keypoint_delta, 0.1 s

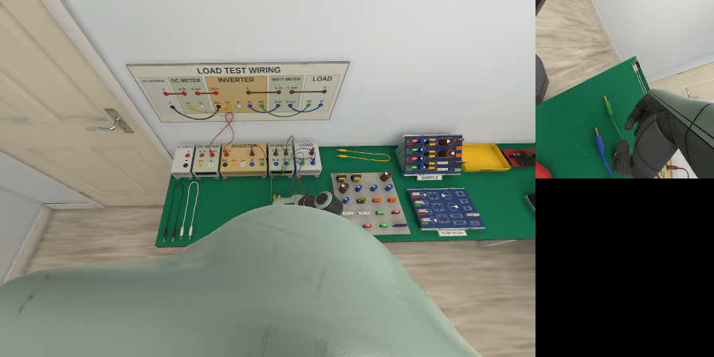R 58 833 307, -5 90 43, -99 1 -13, 11, tips 22 35 129, 23 78 131, 8 53 90, -14 48 80. Base. Head 15 61. Camera 903, 0 88 48, 100 0 0

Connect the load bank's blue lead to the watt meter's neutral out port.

R500500501499501497499501497t500499500i500499500m500500499r500500500 B500500500 E501500
